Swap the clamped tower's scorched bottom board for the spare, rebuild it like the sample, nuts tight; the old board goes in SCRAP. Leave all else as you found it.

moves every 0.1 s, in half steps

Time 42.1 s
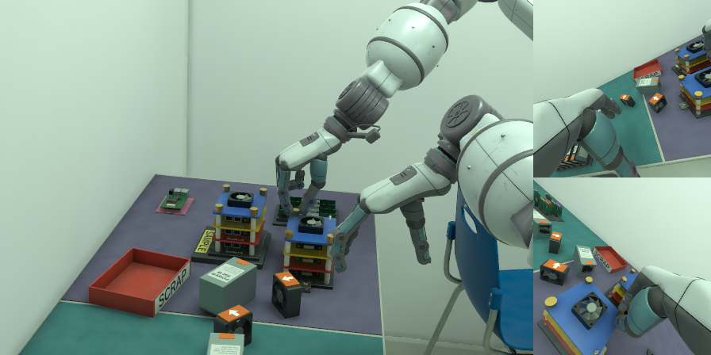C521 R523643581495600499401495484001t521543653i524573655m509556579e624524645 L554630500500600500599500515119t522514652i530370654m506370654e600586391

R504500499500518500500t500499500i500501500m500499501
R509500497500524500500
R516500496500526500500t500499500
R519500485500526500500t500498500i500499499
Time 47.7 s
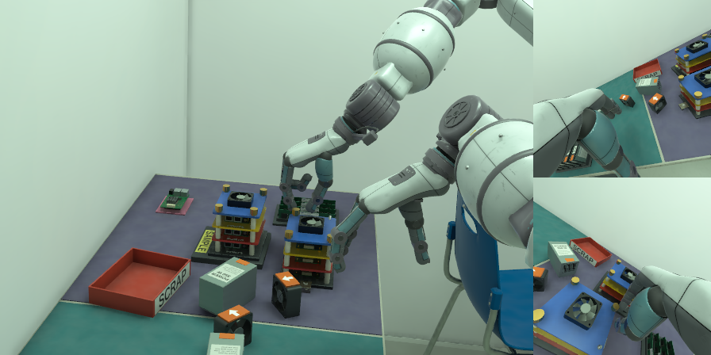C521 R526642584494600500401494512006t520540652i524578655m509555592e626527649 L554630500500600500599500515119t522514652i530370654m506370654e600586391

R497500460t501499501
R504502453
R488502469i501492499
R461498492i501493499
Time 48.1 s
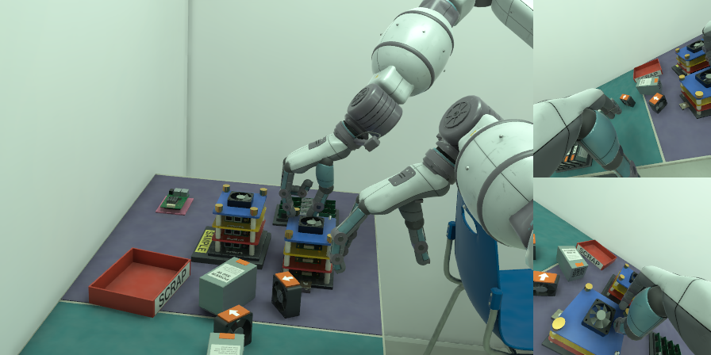C521 R525643577495600501401495511008t521538653i524578655m509555592e620526644 L553630499500600500599500515119t522514652i530370654m506370654e600586391

R462498516500500500500i500499500
R484502533
R496502543
R491500550t496502499
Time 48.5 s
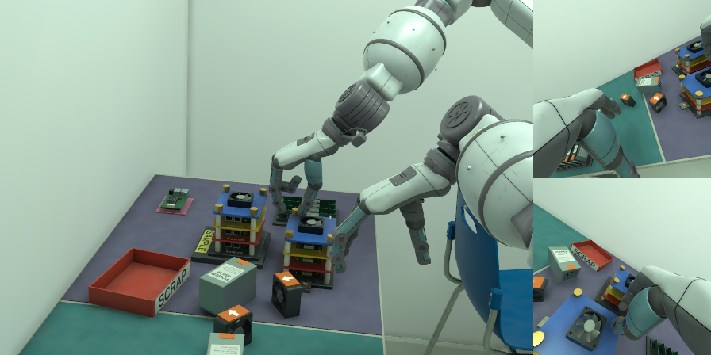C521 R520642581495600500401495511013t527533655i524577655m509555592e620526645 L554630499500600500599500515119t522514652i530370654m506370654e600586390

R514502536t494507498e527504523
R548502506t496509498
R544502480t500503499
R510498466t501500500
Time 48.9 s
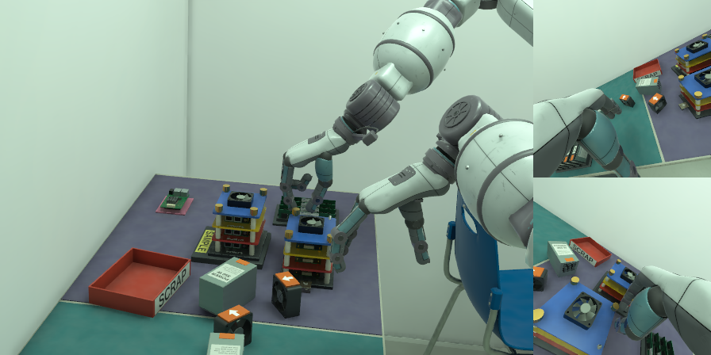C521 R526642584494600500401494512006t520540653i524578655m509555592e626528649 L554630500500600500599500515119t522514652i530370654m506370654e600586391

R496500459
R504502453
R489502467i501492498
R461498492i501493498
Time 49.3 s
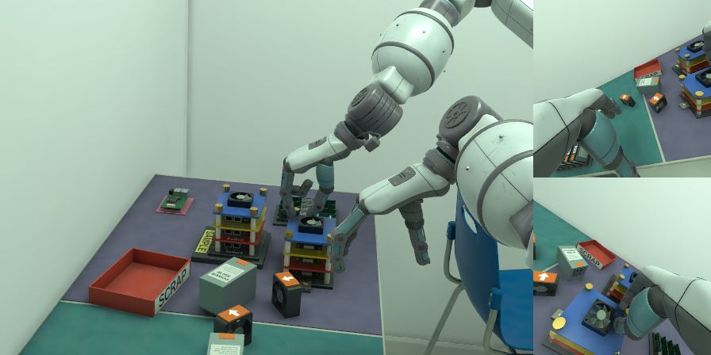C521 R525643576495600501401495511007t521539653i523578655m509555592e620526644 L553630499500600500599500515119t522514652i530370654m506370654e600586391

R461498518i500499499
R484502533i500501500
R495502544i500502501e521504519
R491500550t496502500
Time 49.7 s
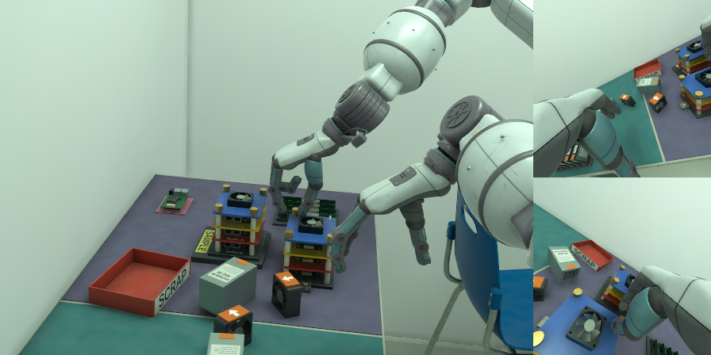C521 R520642581495600500401495511013t526532654i524577654m509555592e620526644 L554630499500600500599500515119t522514652i530370654m506370654e600586390

R515500534t494507499
R549500504t497509498
R544502480t500502499
R508498467
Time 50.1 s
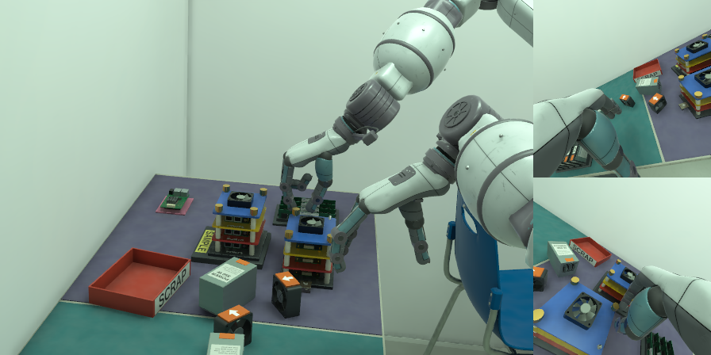C521 R526642584494600500401494512006t520540653i524578655m509555592e626528650 L554630500500600500599500515119t522514652i530370654m506370654e600586391

R496500459
R504500453
R489500467i501492499
R461500492i500493499
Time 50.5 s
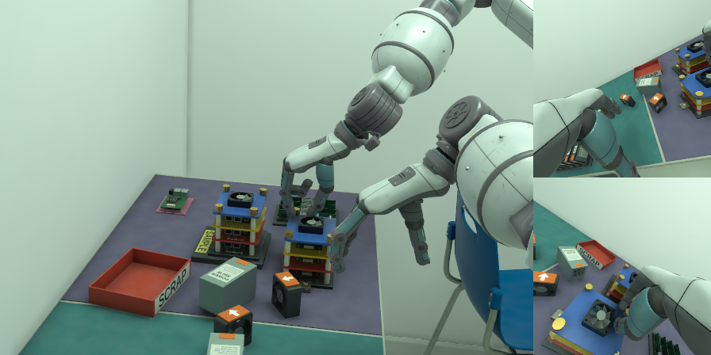C521 R525642576495600501401495511007t521539653i524578655m509555592e620526644 L553630499500600500599500515119t522514652i530370654m506370654e600586391

R461500518i500499499e486494485
R486502533i500501500
R496500543
R491500550t496502500
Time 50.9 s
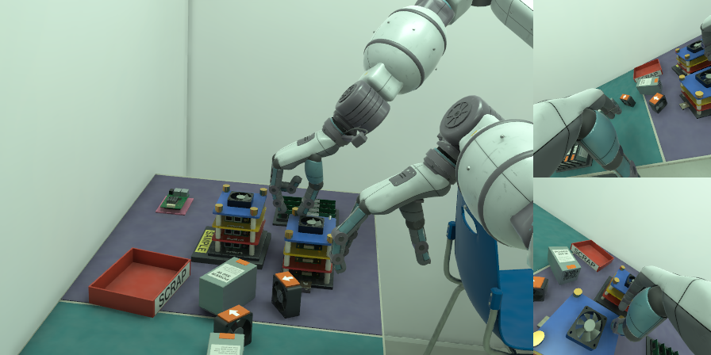C521 R520642581495600500401495511013t526533654i524577655m509555592e620526644 L554630499500600500599500515119t522514652i530370654m506370654e600586390

R513500533t495507499
R549500504t497509499
R544502480t500503500
R510498467t501500500
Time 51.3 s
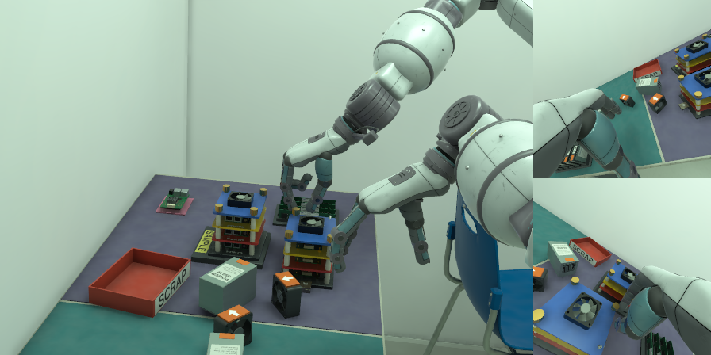C521 R526642584494600500401494512006t520540653i523578655m509555592e626528650 L554630500500600500599500515119t522514652i530370654m506370654e600586391

R496500459
R505500454t501499500
R512500466i501492498
Rt500499500i501493498
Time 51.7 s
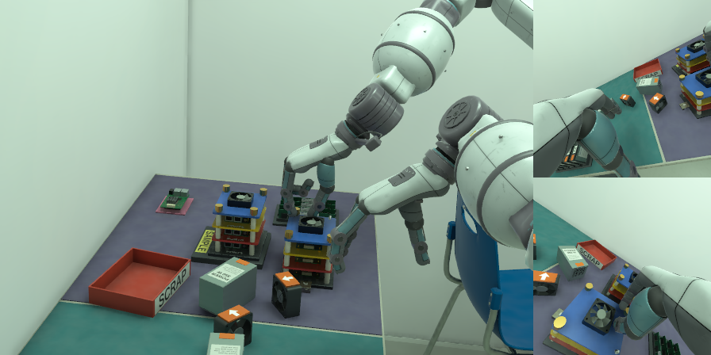C521 R527642576495600501401495511007t521539653i523578655m509555592e621527646 L553630499500600500599500515119t522514652i530370654m506370654e600586391

Ri500498500
Ri500501500
hold
Ri500501500
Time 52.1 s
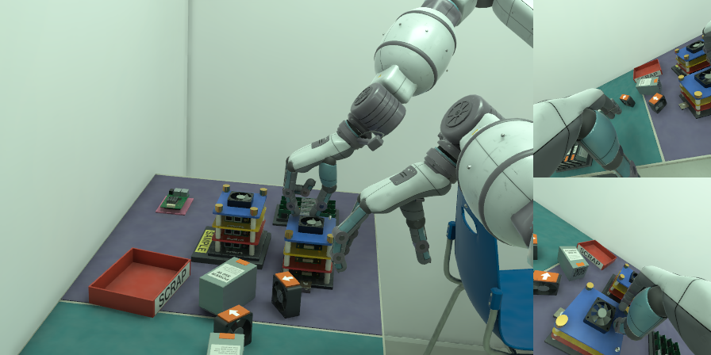C521 R527642577495600501401495511007t521538653i524577654m509555592e622527646 L554630500500600500599500515119t522514652i530370654m506370654e600586391

R499500498
R498500499
hold
hold
hold
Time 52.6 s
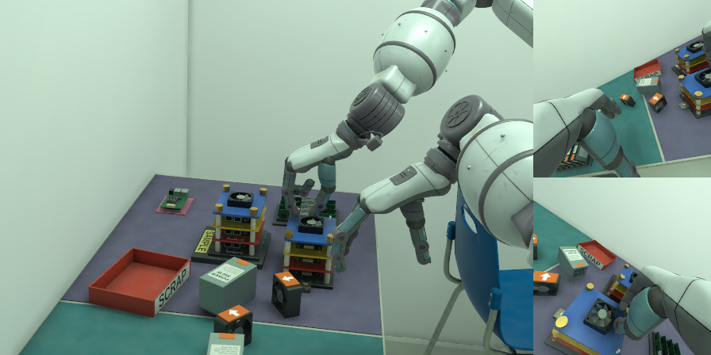C521 R527642576495600501401495511007t521538653i524577655m509555592e621527645 L554630500500600500599500515119t522514652i530370654m506370654e600586391

R470500502t500497500i499503500e483492480
R444500506
R459500519
R488500534
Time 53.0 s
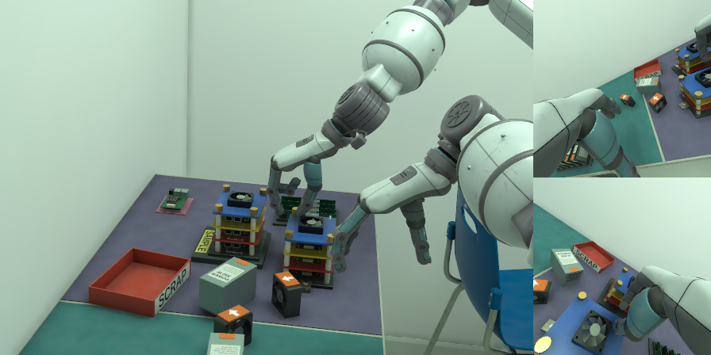C521 R519642578495600501401495511012t522535653i523580655m509555592e618526642 L554630499500600500599500515119t522514652i530370654m506370654e600586391

R497498545i500501500
R498500549t495502499
R529502529t492508498
R561504499t495509498
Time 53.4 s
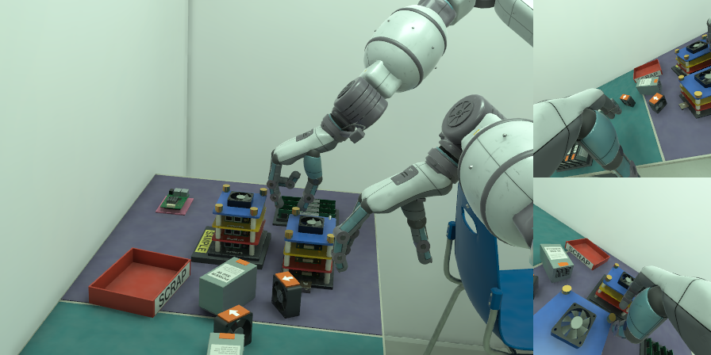C521 R521642586495600500401495512013t521534653i523581655m509555592e624527648 L554630500500600500599500515119t522514652i530370654m506370654e600586391

R545502476t500502500
R508498465e481488480
R498498458
R501500454t501499500i501495499
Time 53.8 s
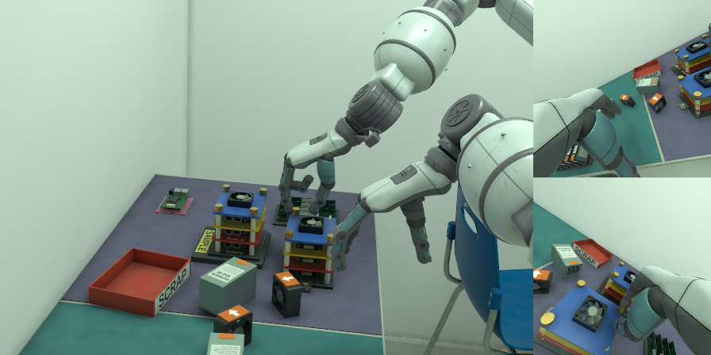C521 R526642580494600501401494512015t521536653i522587656m509555592e623527647 L554630500500600500599500515119t522514652i530370654m506370654e600586391

R477502472i501492499
R448500499
R458500521i500499500m500500501
R485502535i500501500
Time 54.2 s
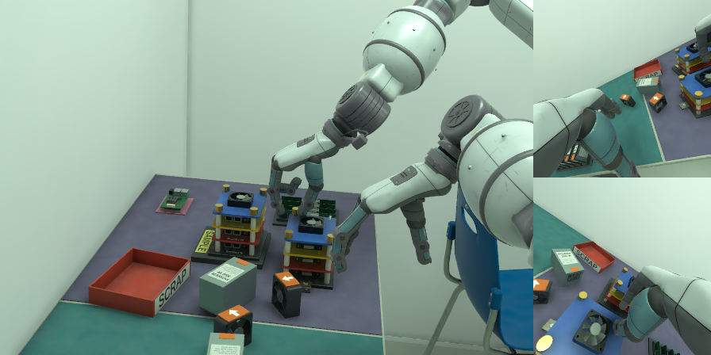C521 R519642578495600501401495511012t521535653i523580655m509555592e618526642 L554630499500600500599500515119t522514652i530370654m506370654e600586391

R495500546
R494498548
R527500527t495509499e532504526
R562502495t498508499
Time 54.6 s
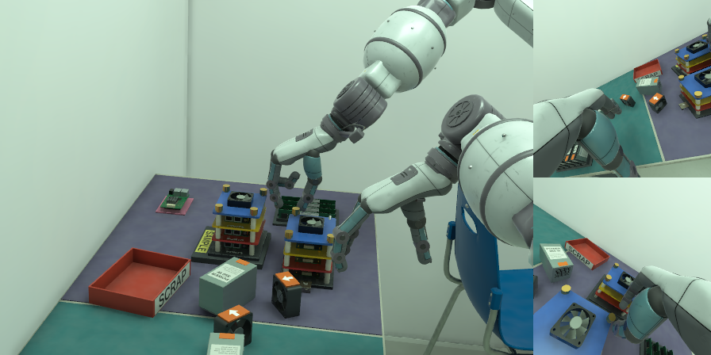C521 R521642586495600500401495512013t521534653i523581655m509555593e624527648 L554630500500600500599500515119t522514652i530370654m506370654e600586391

R545500474t500502500
R508498465t501499500
R498500458
R501502456i501494499
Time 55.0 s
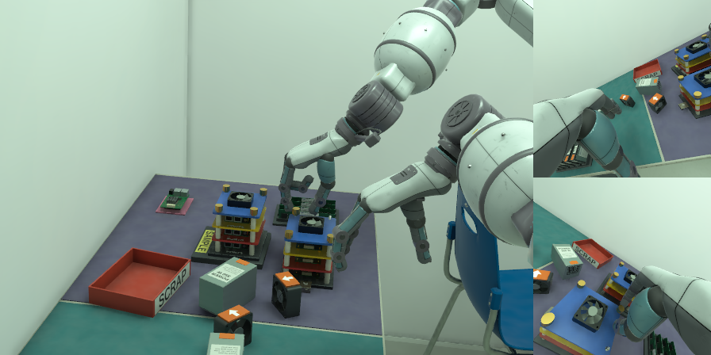C521 R526642580494600501401494512015t521536653i522587656m509555593e623527647 L554630500500600500599500515119t522514652i530370654m506370654e600586391

R476502474i501491499
R446500499
R456500520i500499500
R485502535i500501500
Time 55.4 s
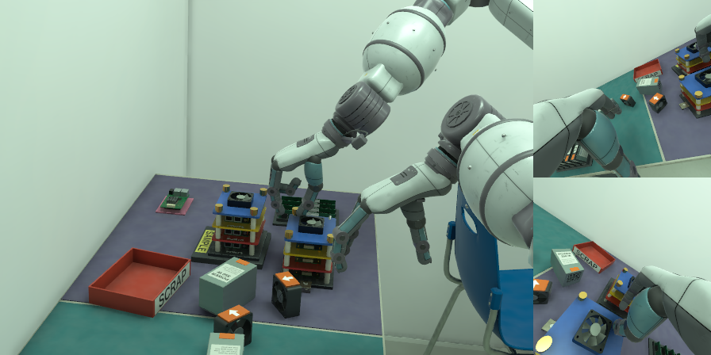C521 R519642578495600501401495511011t522535653i523579655m509555593e618526642 L554630499500600500599500515119t522514652i530370654m506370654e600586391

R497500545i500502500e521504519
R496498547
R527500527t494508498
R561502497t497508498
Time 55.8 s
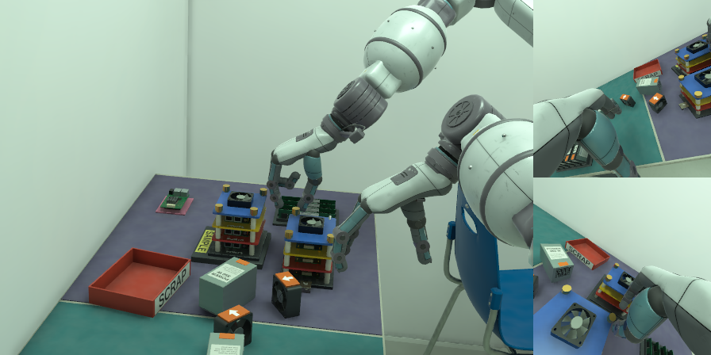C521 R521642586495600500401495512013t521534653i523581655m509555593e624527647 L554630500500600500599500515119t522514652i530370654m506370654e600586391

R545500476t500502500
R506496464
R493500452t501499501
R498504445i501494499
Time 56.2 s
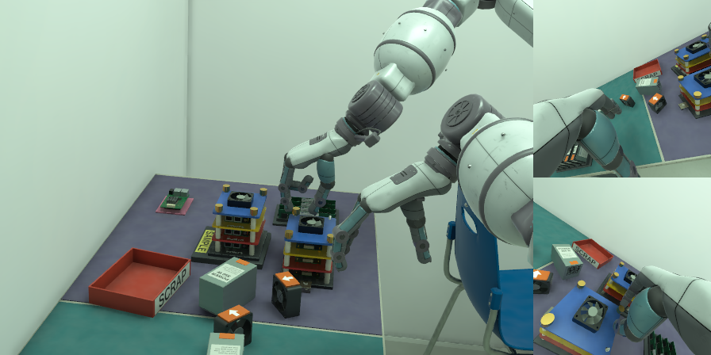C521 R526642580494600501401494512014t521536653i522586656m509555593e623527647 L554630500500600500599500515119t522514652i530370654m506370654e600586391

R490502464i501492499
R477498493i500497500
R477500514i499500500
R484502525t503502499e504498501
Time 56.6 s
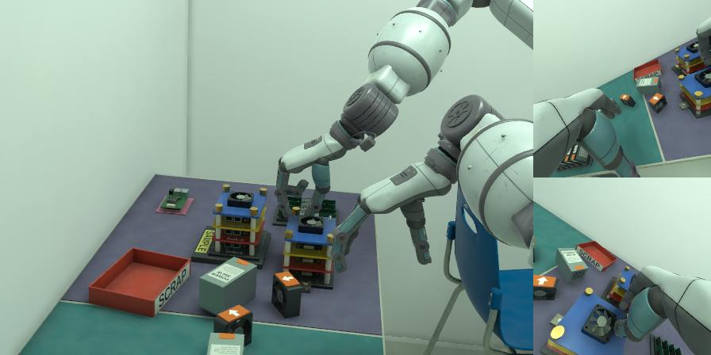C521 R523642575495600501401495511012t520534654i523579655m509555593e619527643 L554630500500600500599500515119t522514652i530370654m506370654e600586391

R493502525i500501500e510500507
R501500519t501500500
R504500514t500499500
R503502509
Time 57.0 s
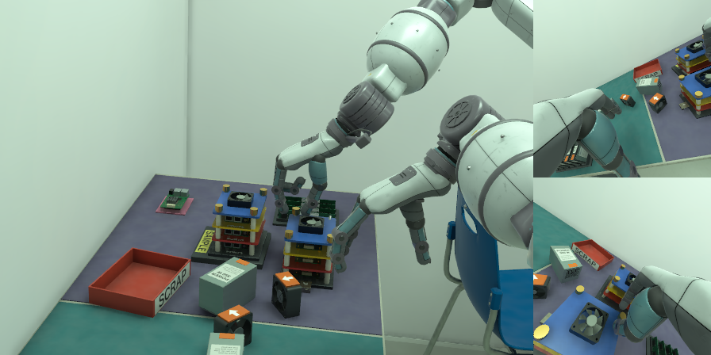C521 R522642580495600501401495511011t522536653i523580655m509555593e621527645 L554630500500600500599500515119t522514652i530370654m506370654e600586391

R501504504
R500506500
hold
hold
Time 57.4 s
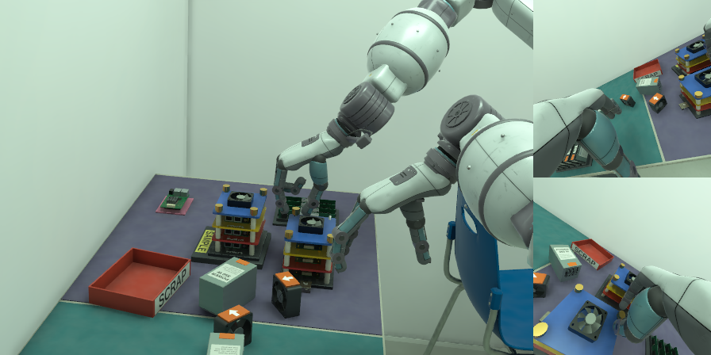C521 R523643581495600501401495511012t521535653i523580655m509555593e621527646 L554630500500600500599500515119t522514652i530370654m506370654e600586391

hold
R500502500t500502500i500497500
R500500500t500504500i500495500
hold
Rt500503500i500495500
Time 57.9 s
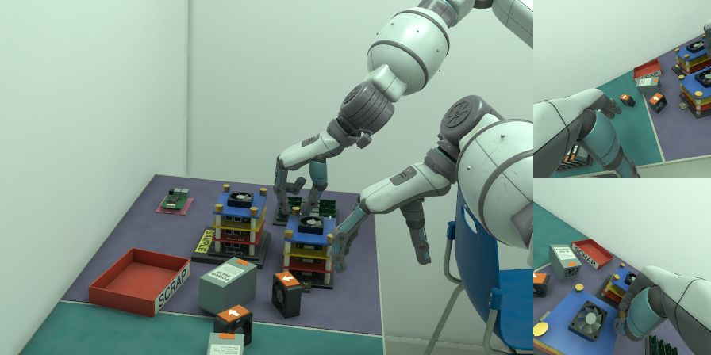C521 R523643581495600501401495511007t521538653i524576655m509555593e621527646 L554630500500600500599500515119t522514652i530370654m506370654e600586391

Rt500503500i501495500
Ri501495500
Rt500499500i500498500
R500500500500498500500t501505499i501494498m500499498
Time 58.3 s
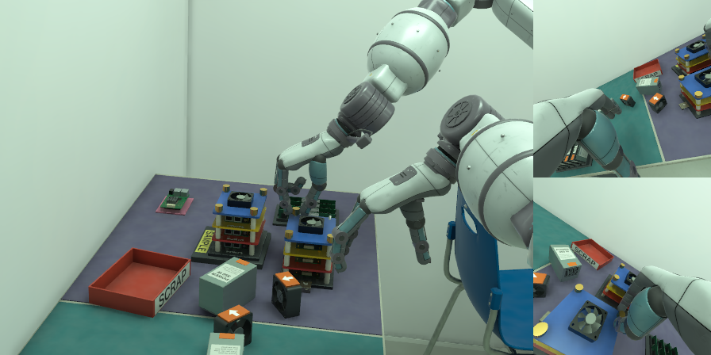C521 R523643581495600501401495511004t521540653i524573656m509555593e621527646 L554630500500600500599500515119t522514652i530370654m506370654e600586391

R500498500500484500500t501511497i502488496m500499496
R500496500500470500500t502516495i503484494
R500492500500478500500m500500496
R500492500500492500500i502484494m500500496
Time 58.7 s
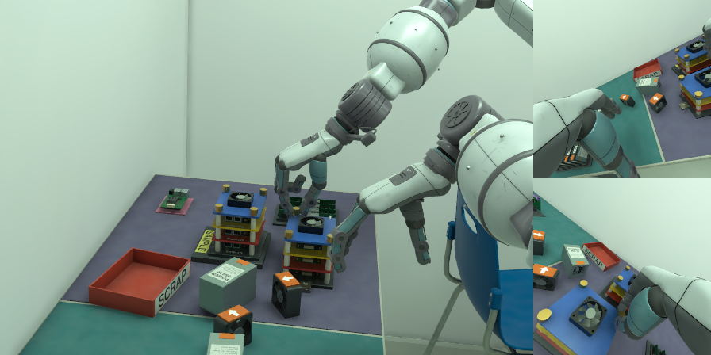C521 R523643581495600500400495497001t522542652i525571655m509554589e623527647 L554630500500600500599500515119t522514652i530370654m506370654e600586391

R500492500t501515496m500500496
Rm500500496
Rm500500496
hold
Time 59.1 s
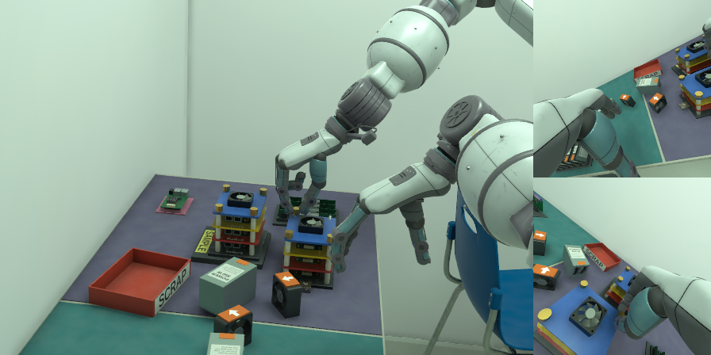C521 R522642581495600500400495497001t521541653i524571655m509554584e624527647 L554630500500600500599500515119t522514652i530370654m506370654e600586391

Rt501512497i502488496m500500498
Rt501504499i501496499m500500501
Rt500499500i500501500m500500502
hold
Ri500501500
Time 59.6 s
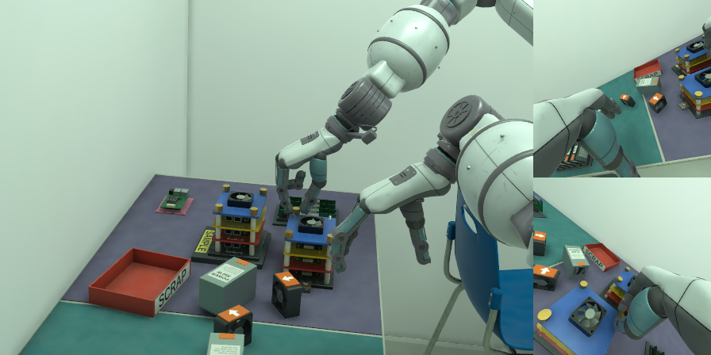C521 R522642581495600500400495497004t521539653i524573655m509554584e624526647 L554630500500600500599500515119t522514652i530370654m506370654e600586391

Rt500499500
Rt500497500i499502500
Ri499502499
Rt500499500
Rt500501500i500503500m500500503
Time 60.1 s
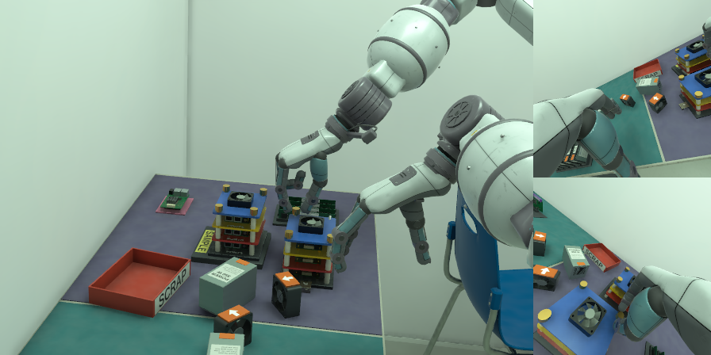C521 R523642581495600500400495497007t521537653i524575655m509554584e624526647 L554630500500600500599500515119t522514652i530370654m506370654e600586391

R499500498500502500500m500500506
R497496489500516500500m500500506
R496496480500528500500m500499504
R494502484500522500500m500500503
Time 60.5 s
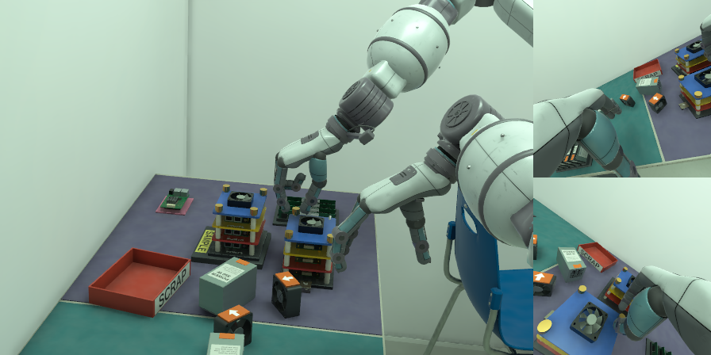C521 R522641579495600500400495507007t521538653i524577655m509554591e621526645 L554630500500600500599500515119t522514652i530370654m506370654e600586391

R498508493
R500506500500502500500
hold
hold
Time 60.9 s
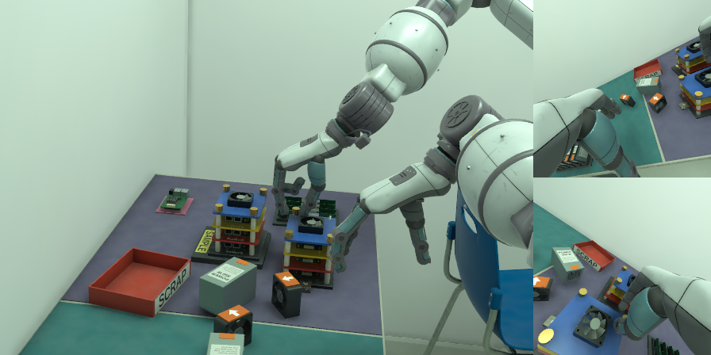C521 R522642578495600501401495511007t521538653i524577655m509554592e619527644 L554630500500600500599500515119t522514652i530370654m506370654e600586391

hold
R489500495t500499500i499502500
R479500494t500497500i499503500
R486500511
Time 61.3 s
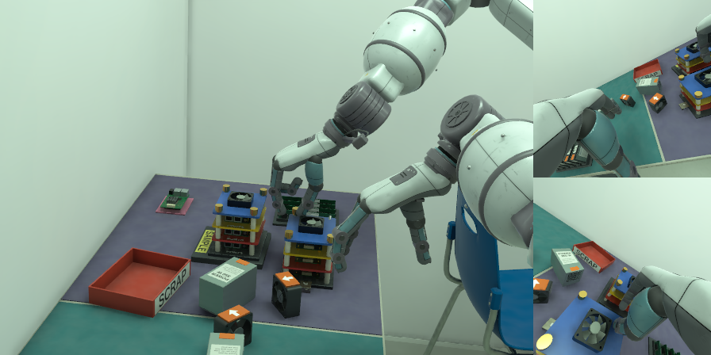C521 R520642577495600501401495511009t521537653i523579655m509554592e618526642 L554630500500600500599500515119t522514652i530370654m506370654e600586391

R499500531i500502500
R497500545e521504521
R496500549e520504518
R527502527t496507499e533506529
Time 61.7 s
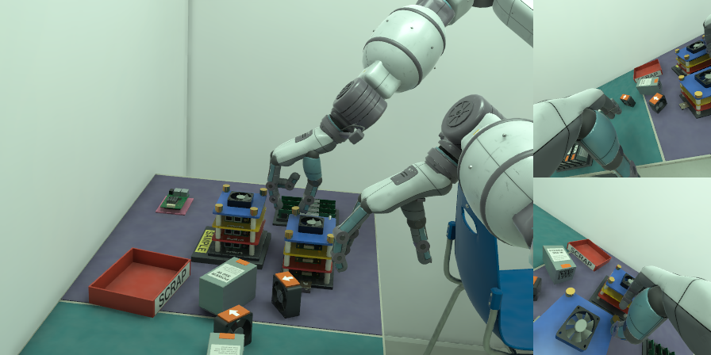C521 R519642585495600501401495511016t522531654i523581655m509554592e622527646 L554629500500600500599500515119t522514652i530370654m506370654e600586390

R562504495t499506499e538510532
R545500474t500502500
R508496465
R498500458t500499500
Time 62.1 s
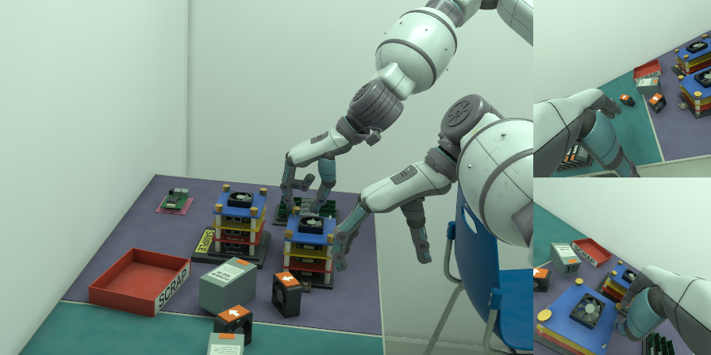C521 R527642583494600501401494512013t521536653i523584655m509554592e625528649 L554629500500600500599500515119t522514652i530370654m506370654e600586391

R501502456i501494499
R476502476i501492499
R446500500
R458500521i499500500
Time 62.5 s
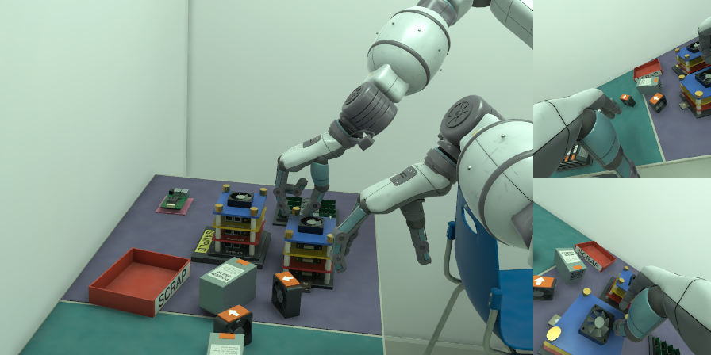C521 R521642577495600501401495511011t521535653i523579655m509554592e618526643 L554630499500600500599500515119t522514652i530370654m506370654e600586391

R485502535i500501500
R495500544e523504521
R495498546t497504499i500501500e521504519
R528500525t498508499e533506529
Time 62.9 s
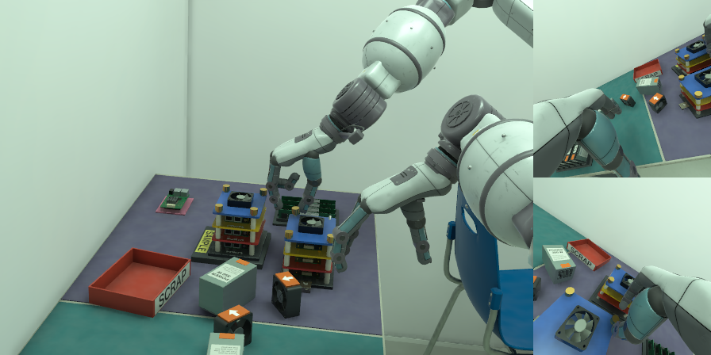C521 R519642584495600501401495511017t521529654i523580655m509554592e622527646 L554630499500600500599500515119t522514652i530370654m506370654e600586391

R562502495t500506499e538508532
R547500474t500501500
R508498465
R497502460
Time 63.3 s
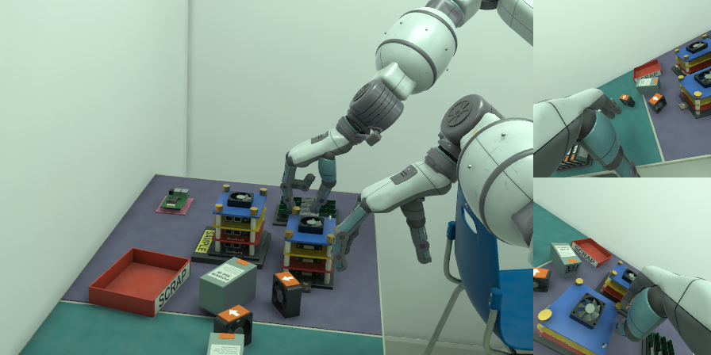C521 R527642582494600501401494512013t521536653i522586656m509554592e625528649 L554629500500600500599500515119t522514652i530370654m506370654e600586391

R501502456i501494499
R476502474i501493499
R446500499i500496499
R458500523i500499500
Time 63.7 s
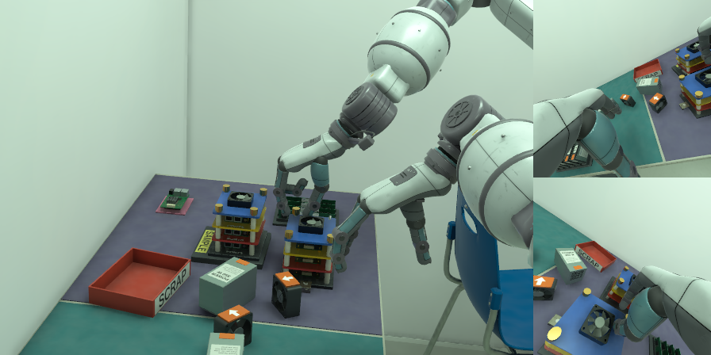C521 R521642577495600501401495511011t521536653i523580655m509554592e618526643 L554630499500600500599500515119t522514652i530370654m506370654e600586391

R487502538i500501500
R498500548e526506524
R497500553e525506522
R506502535t498507498
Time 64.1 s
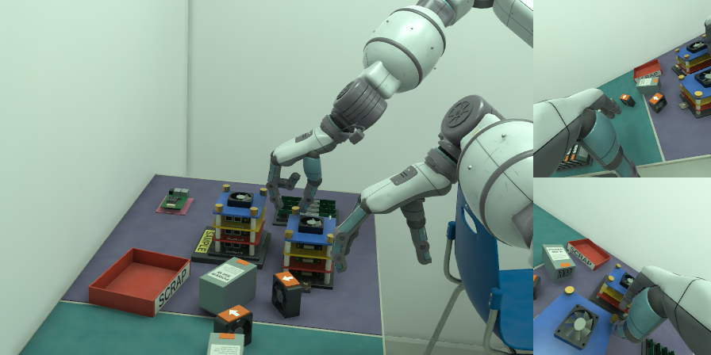C521 R519642586495600501401495511014t521533654i523580655m509554592e622527646 L554629500500600500599500515119t522514652i530370654m506370654e600586391

R519502506t500503499
R521500485
R516500475t500499500
R506500475
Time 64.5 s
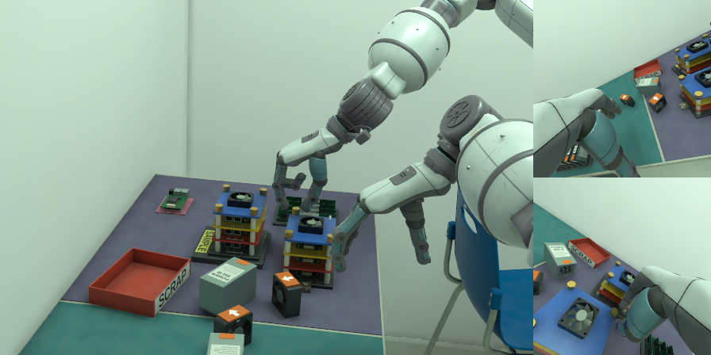C521 R523642584495600501401495511011t521536653i523581655m509554592e624528648 L554630500500600500599500515119t522514652i530370654m506370654e600586391

R500502479
R496502486
R496502493
R499504496
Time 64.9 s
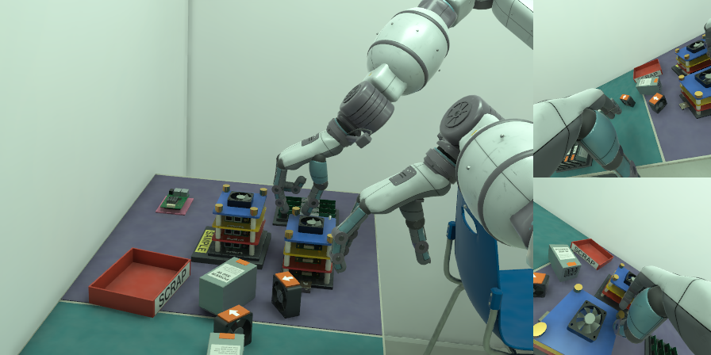C521 R522643581495600501401495511012t521535653i523581655m509554592e622528646 L554630500500600500599500515119t522514652i530370654m506370654e600586391

R501504498
R500504500
Rt501500501
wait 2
R499502502t501501500i500499500
R499500502t500504500i500496500
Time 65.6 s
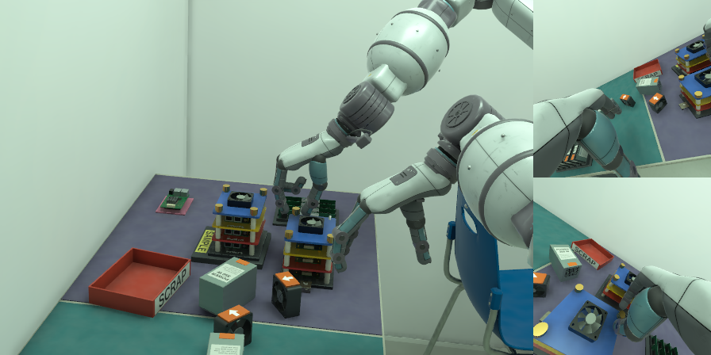C521 R523643581495600501401495511011t521536653i523580655m509554592e621528646 L554630500500600500599500515119t522514652i530370654m506370654e600586391

R500500500t500505500
Rt500505500i500496500
Rt500505500i500496500
Rt501500500i500496500
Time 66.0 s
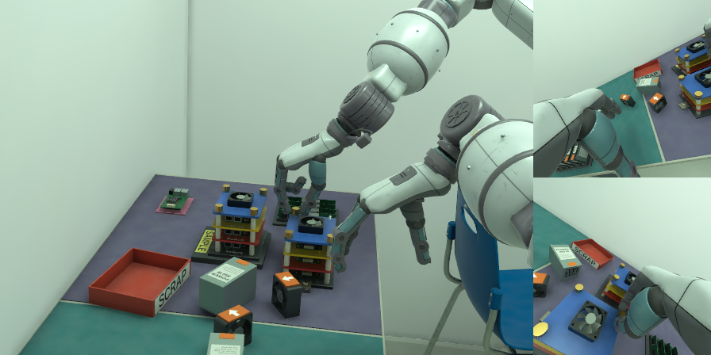C521 R523643581495600501401495511004t521541654i524576655m509554592e621528646 L554630500500600500599500515119t522514652i530370654m506370654e600586391

Rt500499500i500496500
R500500500500498500500t500504499i500498499
R500498500500484500500t501512497i501492497m500500498
R500496500500470500500t501518494i502487495m500499496
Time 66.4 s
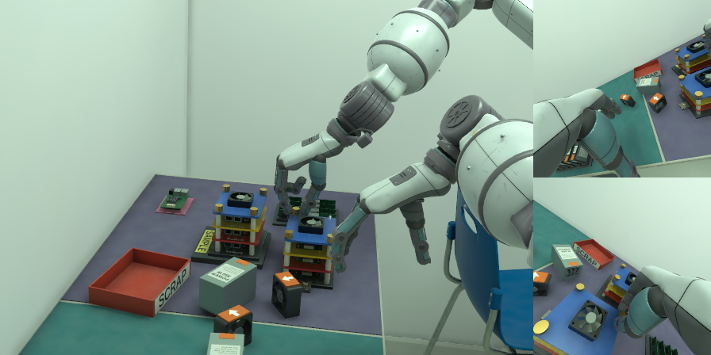C521 R523643581495600501400495507002t521542653i524573654m509554592e622528647 L554630500500600500599500515119t522514652i530370654m506370654e600586391

R499494502499478502500t502519494i503484495
R499494502m500500496
R498496499500498500500t503516495m500500496
Ri502484494m500500496
